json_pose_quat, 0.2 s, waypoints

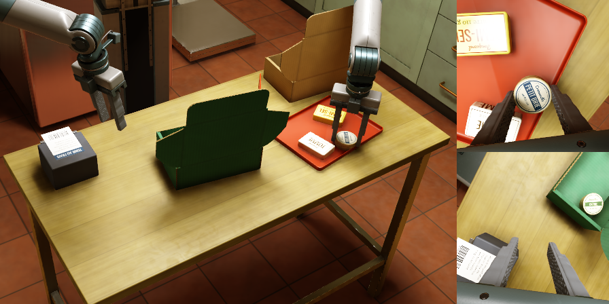R 551 -254 168, 0 17 -98, 87 48 8, 50. L 684 382 29, 1 0 -100, 65 76 1, 59. Base. Camera 1762 -540 1148, -67 34 -66, 41 91 6
{"right": {"position": [0.551, -0.254, 0.168], "rotation": [0.044, -0.504, -0.859, -0.075], "gripper": 0.050}, "left": {"position": [0.684, 0.382, 0.029], "rotation": [0.002, 0.347, 0.938, 0.002], "gripper": 0.059}, "base": [0.000, 0.000, 0.000]}

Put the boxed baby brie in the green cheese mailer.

{"right": {"position": [0.551, -0.254, 0.169]}, "left": {"position": [0.684, 0.382, 0.057], "gripper": 0.056}}
